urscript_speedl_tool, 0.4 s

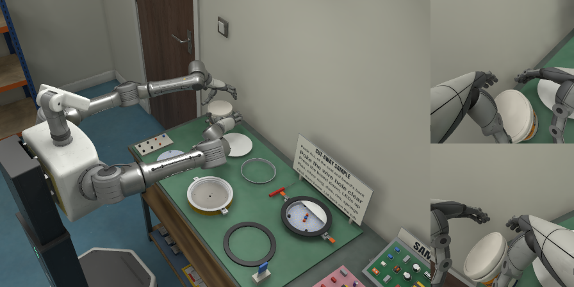R 37 1281 1657, -26 37 89, 96 0 28, 104, tips 6 -33 119, 25 133 121, 7 133 121, -11 134 117. L 22 1235 1706, 0 100 0, -93 0 -37, 104, tips 6 33 119, 25 -136 118, 7 -137 119, -11 -136 116. Base. Camera 1402, 0 66 75, 100 0 0

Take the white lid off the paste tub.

speedl(in_tool([-0.035, 0.000, 0.114, 0.00, 0.00, 0.00]), a=5) # right
rq_move(0) # right
set_thumb([-0.002, 0.022, 0.014]) # right
set_index([0.000, -0.014, 0.008]) # right
set_middle([0.000, -0.008, 0.004]) # right
set_ring([0.000, 0.000, 0.000]) # right
speedl(in_tool([-0.001, -0.001, 0.073, 0.00, 0.00, 0.00]), a=5) # left
rq_move(0) # left
set_thumb([0.002, -0.002, 0.000]) # left
set_index([0.000, 0.005, 0.003]) # left
set_middle([0.000, 0.004, 0.003]) # left
set_ring([0.000, 0.000, 0.000]) # left
set_base([0.000, 0.000, 0.000])
